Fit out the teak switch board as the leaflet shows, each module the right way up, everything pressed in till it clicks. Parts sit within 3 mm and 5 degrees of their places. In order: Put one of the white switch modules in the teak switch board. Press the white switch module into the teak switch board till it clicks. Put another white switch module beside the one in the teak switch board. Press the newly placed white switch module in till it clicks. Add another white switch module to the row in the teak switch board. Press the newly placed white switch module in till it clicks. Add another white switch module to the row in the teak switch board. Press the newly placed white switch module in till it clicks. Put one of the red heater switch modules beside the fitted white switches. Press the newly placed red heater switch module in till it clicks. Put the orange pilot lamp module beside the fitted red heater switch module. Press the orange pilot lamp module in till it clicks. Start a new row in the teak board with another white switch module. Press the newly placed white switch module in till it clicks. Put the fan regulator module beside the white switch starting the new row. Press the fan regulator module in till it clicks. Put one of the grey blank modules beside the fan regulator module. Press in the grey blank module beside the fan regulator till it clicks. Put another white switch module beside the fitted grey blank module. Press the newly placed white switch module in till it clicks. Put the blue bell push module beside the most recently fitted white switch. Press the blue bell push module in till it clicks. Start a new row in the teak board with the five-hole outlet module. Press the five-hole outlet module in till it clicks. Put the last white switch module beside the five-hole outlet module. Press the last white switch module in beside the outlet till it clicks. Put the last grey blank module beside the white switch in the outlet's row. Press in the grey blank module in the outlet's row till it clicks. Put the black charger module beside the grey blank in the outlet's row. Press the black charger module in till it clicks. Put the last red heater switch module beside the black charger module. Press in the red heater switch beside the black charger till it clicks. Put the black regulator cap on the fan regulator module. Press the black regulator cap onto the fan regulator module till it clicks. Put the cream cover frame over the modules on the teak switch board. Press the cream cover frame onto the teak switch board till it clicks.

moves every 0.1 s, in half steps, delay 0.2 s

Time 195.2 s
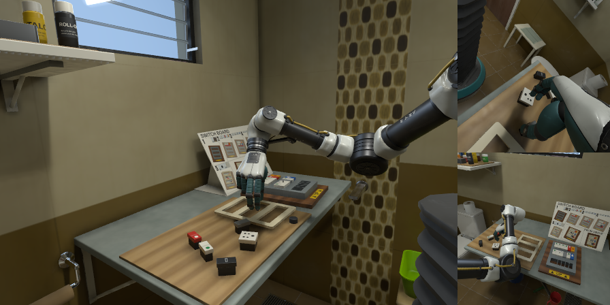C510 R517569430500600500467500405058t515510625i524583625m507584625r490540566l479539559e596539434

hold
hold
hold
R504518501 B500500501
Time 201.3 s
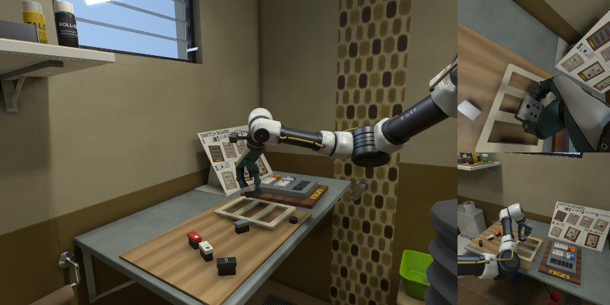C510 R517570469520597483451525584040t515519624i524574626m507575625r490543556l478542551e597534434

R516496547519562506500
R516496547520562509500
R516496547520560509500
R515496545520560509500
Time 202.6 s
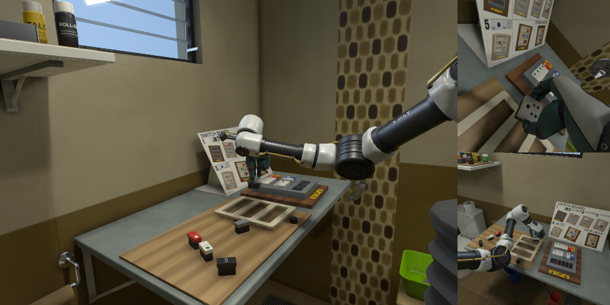C510 R522570490500600501532499595040t515519624i524574626m507575625r490543556l478542551e584539426

B500500481
B500500464
B500500449
B500500441
B500500440
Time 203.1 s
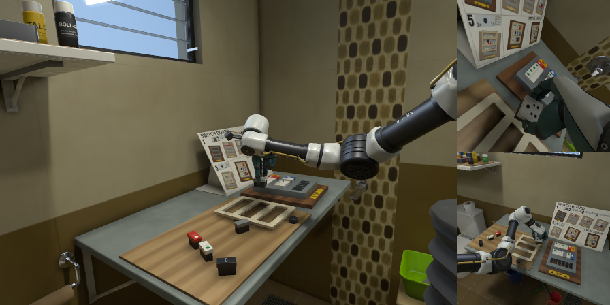C510 R531570494500600501537499593040t515519624i524574626m507575625r490543556l478542551e589539428

B500500449
B500500463
B500500482
hold
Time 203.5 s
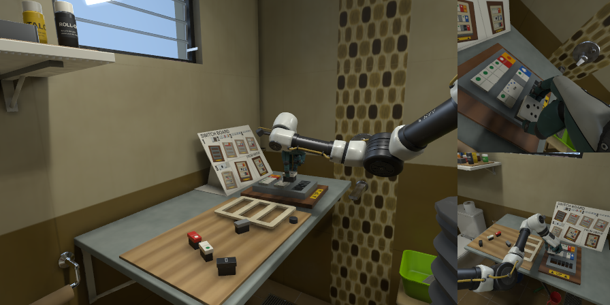C510 R561570506500600501552499586040t515519624i524574626m507575625r490543556l478542551e607539431

hold
R497518497 B500500500
R497536497500502500500
R497542497
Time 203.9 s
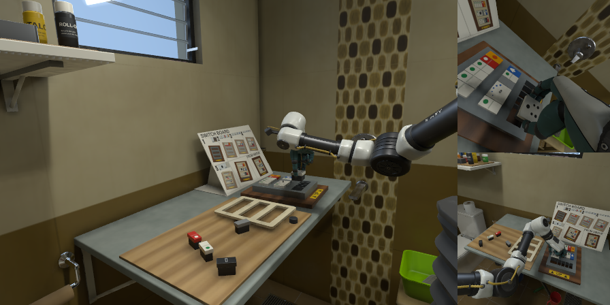C510 R567570508500600501554499584040t515519624i524574626m507575625r490543556l478542551e611539431

R499528497
R501514496
hold
hold
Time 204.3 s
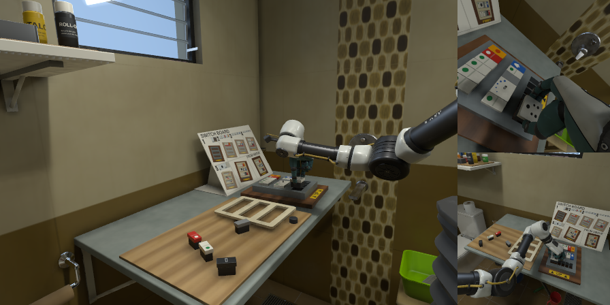C510 R566577508500600501555499583040t515519624i524574626m507575625r490543556l478542551e609541429

hold
R501496498502500501500
R501498498
R501504496t501523495i498486497
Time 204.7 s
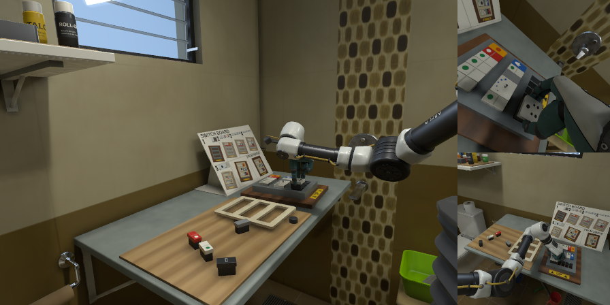C510 R566578508500600501555499583040t515519624i524574626m507575625r490543556l478542551e609541428

R503508497
R503514497
R501516498
R501512496
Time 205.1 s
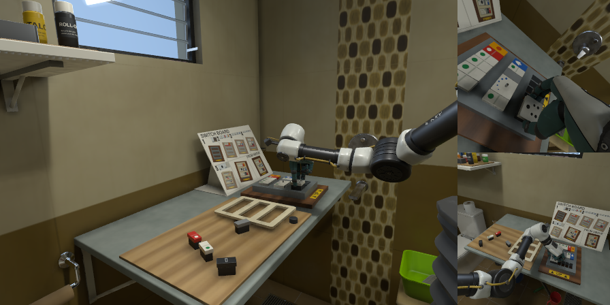C510 R566580508500600502555499583040t514518624i523574625m507574625r490543556l478542551e609542428

hold
hold
hold
Rt501512498i499494499m500494498
R501496498t500501500i500499500m500499500
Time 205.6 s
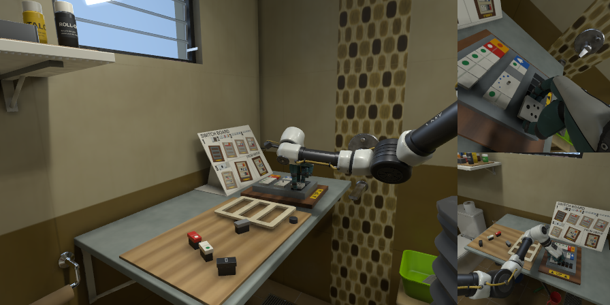C510 R566582507500600501555499583040t514518624i523574625m507574625r490543556l478542551e609543427

Rt500498500i500502500m500502500
Rt500496500i500504500m500504500
Rt500492500i500509500m500509500r500499502l500499501
Rt501494500r500497504l501498505
Rt501497500i500504500m500504500r500499505l500499503
Rr500499503l501498505
